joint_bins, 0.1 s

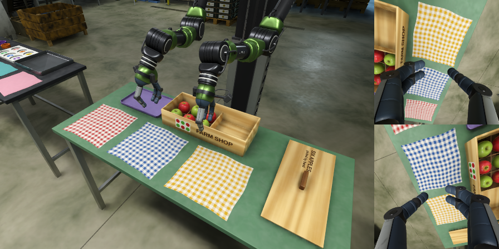R joints -11 42 62 -17 -67 -155, 767 -125 281, 1 -1 -100, -97 23 -1, 33, tips 0 -25 145, 12 25 146, -12 25 146. L joints -10 43 62 -14 -67 -160, 767 126 283, -1 1 -100, 99 16 0, 44, tips 0 30 145, 12 -31 147, -12 -31 147. Torso joints 816. Base. Camera 1309 396 772, -65 -41 -64, -53 85 0

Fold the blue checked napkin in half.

129 133 120 131 131 125 52 128 132 127 128 126 127 128 125 127 128 135 116 128 133 128 71 128 127 128 128 129 128 128 129 128 128 128 128 128
